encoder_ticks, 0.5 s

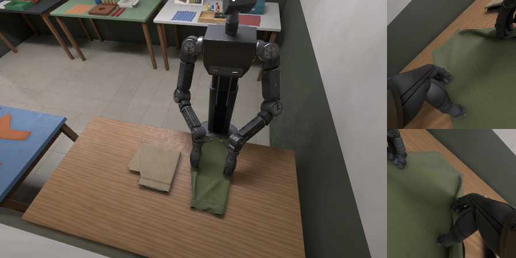R joints 21 13 -39 80 0 -59 47, 544 -85 18, 0 7 -100, 100 -7 0, 66, tips 12 0 104, 18 79 105, 4 79 105, -11 80 102, -23 80 90. L joints 30 21 -54 77 12 -52 48, 555 88 18, 0 -7 -100, -100 8 0, 66, tips 13 0 105, 18 -79 105, 3 -79 105, -10 -79 102, -23 -80 90. Torso joints 842. Base. Camera 999 14 1045, -55 -15 -82, -20 98 -4
2285,2193,1600,2957,2045,1379,2582,66,12,0,104,18,79,105,4,79,105,-11,80,102,-23,80,90,2392,2283,1434,2927,2185,1452,2599,66,13,0,105,18,-79,105,3,-79,105,-10,-79,102,-23,-80,90,842,0,0,2048

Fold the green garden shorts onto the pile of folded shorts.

2286,2191,1600,2946,2046,1387,2582,66,12,0,104,18,79,105,4,79,105,-11,79,101,-23,80,90,2394,2275,1433,2908,2184,1463,2597,66,13,0,105,18,-79,105,3,-79,105,-10,-78,102,-23,-80,90,841,0,0,2048
